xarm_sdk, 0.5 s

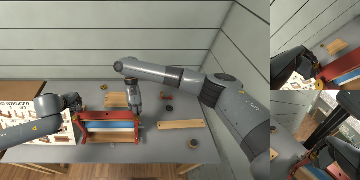R 479 -7 284, 0 0 -100, -99 -12 0, 22, tips 17 28 123, 25 67 124, 6 67 124, -13 40 66. L 475 288 289, 1 0 -100, -99 -11 -1, 16, tips 18 -33 123, 25 -65 125, 6 -66 125, -13 -40 63. Base. Head 0 50. Camera 128 0 850, 64 0 -77, 0 -100 0
right.set_servo_cartesian([478.5, -7.3, 284.2, 179.8, -0.2, -83.2])
right.set_gripper_position(195)
right.move_thumb(17.1, 28.3, 123.2)
right.move_index(25.3, 66.9, 124.4)
right.move_middle(5.6, 66.9, 124.0)
right.move_ring(-13.1, 40.3, 65.8)
left.set_servo_cartesian([474.5, 287.7, 289.1, -179.7, 0.1, -83.9])
left.set_gripper_position(142)
left.move_thumb(17.6, -33.1, 122.6)
left.move_index(25.1, -64.8, 124.6)
left.move_middle(5.6, -66.4, 124.7)
left.move_ring(-13.2, -40.3, 62.7)
base.move(0.0, 0.0, 0.0)
head.move(-0.1, 50.5)

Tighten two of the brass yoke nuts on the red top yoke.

right.set_servo_cartesian([477.5, -7.1, 284.8, 180.0, -0.3, -83.2])
right.set_gripper_position(13)
right.move_thumb(19.9, 53.2, 114.6)
right.move_index(24.2, 52.8, 120.9)
right.move_middle(5.6, 54.5, 120.1)
right.move_ring(-13.2, 40.4, 60.3)
left.set_servo_cartesian([472.6, 287.1, 289.0, -179.7, 0.0, -87.6])
left.set_gripper_position(9)
left.move_thumb(19.1, -53.1, 114.5)
left.move_index(24.4, -52.2, 120.8)
left.move_middle(5.6, -53.6, 120.1)
left.move_ring(-13.2, -40.9, 58.4)
